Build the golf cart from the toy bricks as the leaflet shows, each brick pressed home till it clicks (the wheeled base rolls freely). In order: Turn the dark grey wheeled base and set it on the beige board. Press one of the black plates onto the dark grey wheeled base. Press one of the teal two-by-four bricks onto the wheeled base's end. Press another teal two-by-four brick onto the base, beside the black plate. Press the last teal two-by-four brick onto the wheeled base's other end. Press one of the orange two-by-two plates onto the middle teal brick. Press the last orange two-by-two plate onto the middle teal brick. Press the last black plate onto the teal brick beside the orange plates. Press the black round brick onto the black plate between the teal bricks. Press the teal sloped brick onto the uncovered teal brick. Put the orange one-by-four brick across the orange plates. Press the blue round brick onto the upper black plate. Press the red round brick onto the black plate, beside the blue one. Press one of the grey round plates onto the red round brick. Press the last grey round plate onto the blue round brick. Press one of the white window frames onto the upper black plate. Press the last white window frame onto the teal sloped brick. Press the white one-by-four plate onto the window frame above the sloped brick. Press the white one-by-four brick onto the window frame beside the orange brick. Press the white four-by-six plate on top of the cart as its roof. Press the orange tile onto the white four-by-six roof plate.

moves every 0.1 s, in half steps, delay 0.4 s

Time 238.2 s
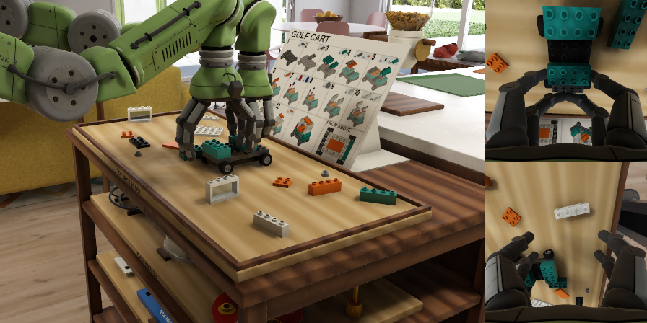C520 R485577480500600500411500454099t518443647i518558647m482557647r482443647e430538432 L501584519500600500446500584056t518540646i518467646m482495639r482505639e425531510

L496510499
L494516500
L493522499
L493526499
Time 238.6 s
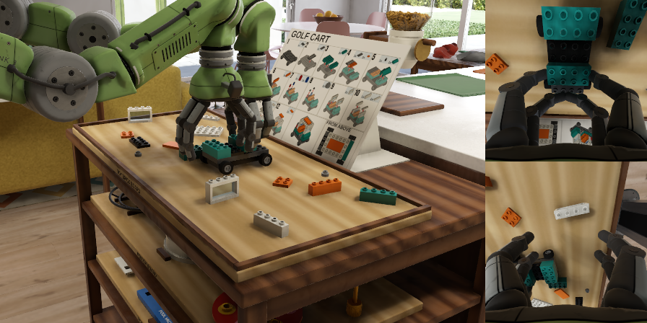C520 R485577480500600500411500454099t518443647i518558647m482557647r482443647e430538432 L501584519500600500445500584056t518540646i518467646m482495639r482505639e425531511

L492530500
L492530500
L492530500
hold
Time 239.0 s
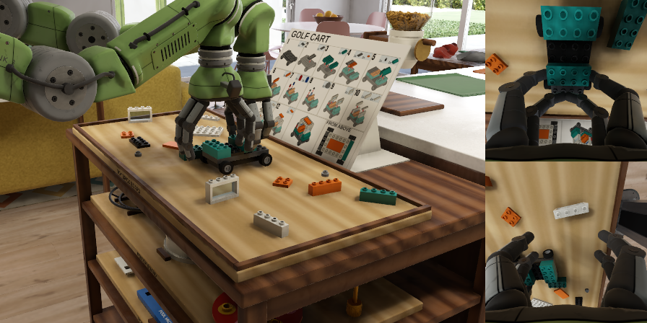C520 R485576480500600500411500454099t518443647i518558647m482557647r482443647e430538432 L501585519500600500446500584056t518539646i518467646m482495639r482505639e425531511

hold
R500500503 L494522500t500481497i500528493m500509496r500491496
L494514500t500501500i500501500m500501500r500499500
R500500503 L497506500i500500501m500499500r500501500
